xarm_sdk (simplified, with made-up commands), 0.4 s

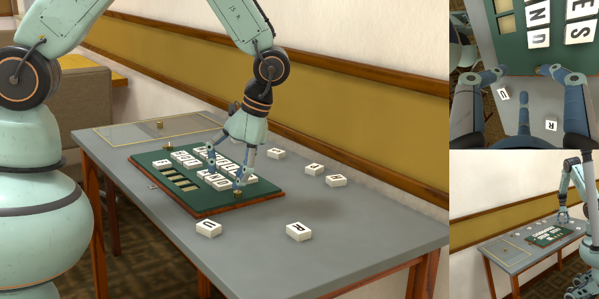R 286 -235 78, -20 25 -95, 58 -75 -32, 60, tips 0 -39 147, 33 19 147, -33 19 146. Base. Camera -434 -941 498, 66 67 -34, 71 -71 0
arm.set_servo_cartesian([286.1, -235.4, 77.6, -161.2, 0.4, 37.8])
arm.set_gripper_position(362)
arm.move_thumb(0.0, -38.6, 146.7)
arm.move_index(33.0, 19.3, 146.8)
arm.move_middle(-33.0, 18.8, 146.5)
base.move(0.0, 0.0, 0.0)

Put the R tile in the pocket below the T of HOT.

arm.set_servo_cartesian([278.7, -360.6, 68.0, -162.1, 0.0, 62.3])
arm.move_thumb(0.0, -38.6, 146.6)
arm.move_index(33.1, 19.4, 146.8)
arm.move_middle(-33.8, 18.8, 146.4)
base.move(0.0, 0.1, 0.0)
